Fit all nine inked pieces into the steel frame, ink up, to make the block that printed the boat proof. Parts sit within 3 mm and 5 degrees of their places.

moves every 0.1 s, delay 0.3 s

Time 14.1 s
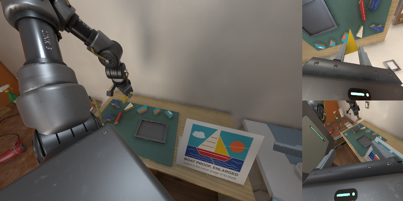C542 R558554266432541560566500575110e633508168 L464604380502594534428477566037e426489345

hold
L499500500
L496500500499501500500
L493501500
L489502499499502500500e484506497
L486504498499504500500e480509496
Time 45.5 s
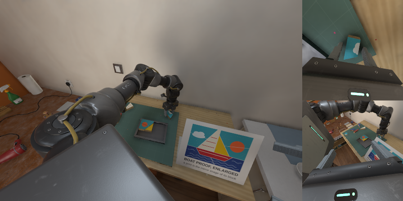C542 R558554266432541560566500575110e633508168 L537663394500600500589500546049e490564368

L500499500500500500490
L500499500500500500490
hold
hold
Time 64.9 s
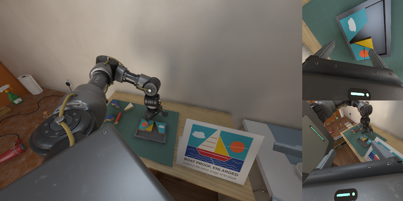C542 R558555266432541560566500575110e633508168 L505647370509598517435519426104e444555373

L477498521503463490500
L477498521502463490500
L476498521501463490500
L475499521500463489500
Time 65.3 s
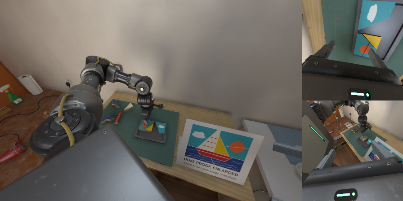C542 R558555266432541560566500575110e633509168 L495646378510595528485530406104e433555370

L475500521499463489500
L475500520497462490500
L476500520496463490500
L475501519495463491500
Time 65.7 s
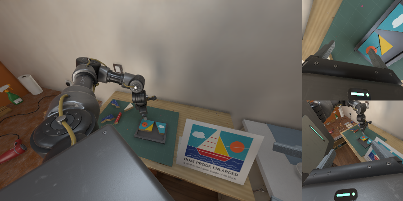C542 R558555266432541560566500575110e633509168 L486645386508594533535528411104e424555367

L476502519495463491500
L477502517494464492500
L477503517493464493500e494496498
L477503517492464493500
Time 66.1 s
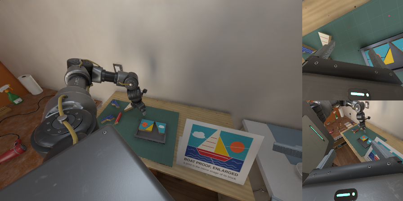C542 R558555266432541560566500575110e633509168 L478646393505595530572518433104e419555365

L477503517491465494500
L477504516491465495500
L478505516490465495500
L478506516491465496500
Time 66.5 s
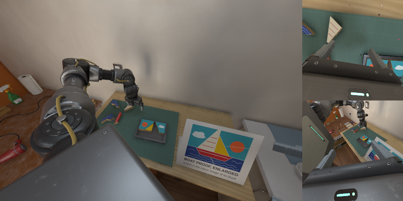C542 R558555266432541560566500575110e633508168 L469647400502597523596505473104e417554364

L478506516491465497500
L480507514492467498500
L483507513492470499500
L485509510494476499500
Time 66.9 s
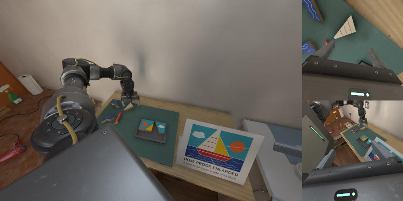C542 R558555266432541560566500575110e633509168 L461649406500599511598498518104e418555364

L490509508496483500500
L493510505498490500500
L497508503500495500500
L499506500
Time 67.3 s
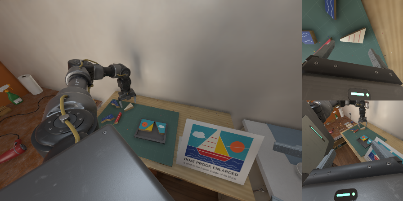C542 R558555266432541560566500575110e633509168 L455652410500600501585499552104e422557366

L499504499
L500503499
L500501500
hold
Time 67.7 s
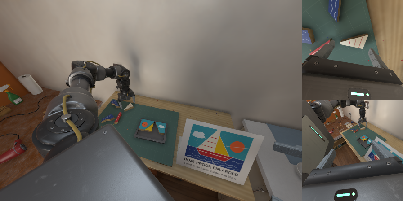C542 R558555266432541560566500575110e633509168 L453655411500600500581500558104e423558366

hold
hold
hold
L500505500
L499510500500501500500
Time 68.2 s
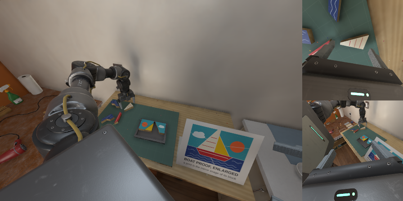C542 R558555266432541560566500575110e633509168 L453655411500600500582500558104e423558366

L499514500
L499513500
L500511500
L501507500
L500504500
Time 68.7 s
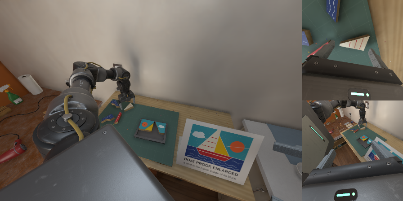C542 R558555266432541560566500575110e633509168 L453659411500600500582500557104e424560367

L500502500
hold
hold
hold
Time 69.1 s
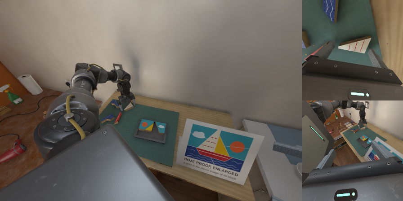C542 R558555266432541560566500575110e633509168 L453661411500600500582500557104e425561367

L500499500500500500460
L500499500500500500460
L501500500500500500460
L500500500500500500460
L500500500500500500490
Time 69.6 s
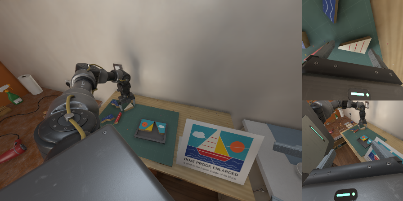C542 R558555266432541560566500575110e633509168 L453661411500600500582500557091e425561367

L500500500500500500490
L500500500500500500490
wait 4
L500493500
L501485499500501500500e497490501
L505477496502506500500
L510473491504513501500
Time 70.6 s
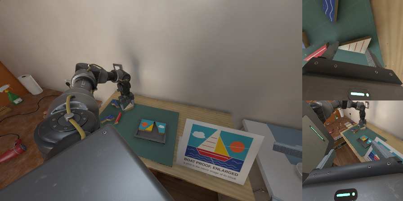C542 R558555266432541560566500575110e633509168 L453661411500600500582500557082e425561367

L516475485508522501500
L522479482511528502500
L525485480513531503500
L526488480513532504500
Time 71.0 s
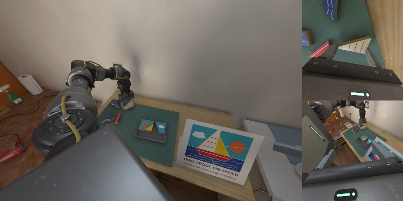C542 R558555266432541560566500575110e633509168 L456652409500600505590498544082e420556365

L527491480512533504500
L527493479511534505500
L528494477510535506500
L530495475509535507500
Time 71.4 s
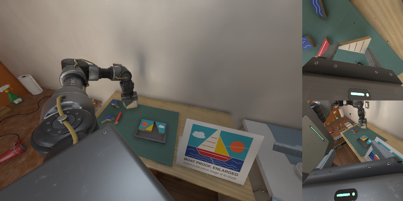C542 R558555266432541560566500575110e633509168 L465647402500598521600498509082e415554363

L531496473507537508500
L532498472504538509500e521499509
L531499471500538510500
L531500471497537510500
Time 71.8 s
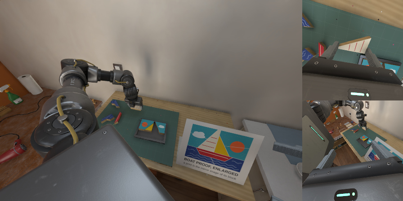C542 R558555266432541560566500575110e633509168 L477645392505594533591509459082e418555364

L529501471495536510500
L528503471493535510500
L527503472491534509500
L526504472490533509500
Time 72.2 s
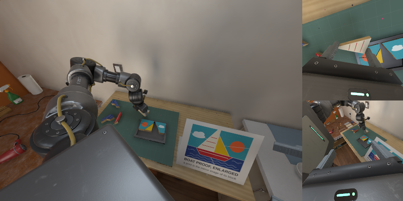C542 R558554266432541560566500575110e633508168 L487645383508595529564518425082e427555368

L526505473490533508500
L525506473490532508500
L522508476491529506500e533500506
L519509480492525505500
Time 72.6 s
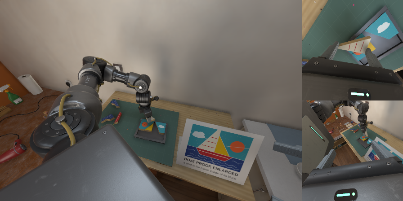C542 R558554266432541560566500575110e633508168 L497646372506599515522514403082e440555372

L514510485494520503500
L510510489496514502500
L504510494498507501500
L502508497
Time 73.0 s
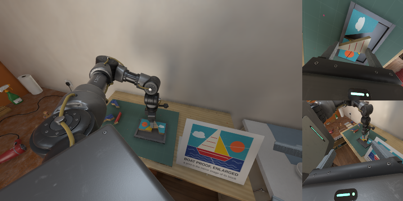C542 R558554266432541560566500575110e632508168 L505649363502600503485503401082e451556373

L500505500
L500503500
hold
hold
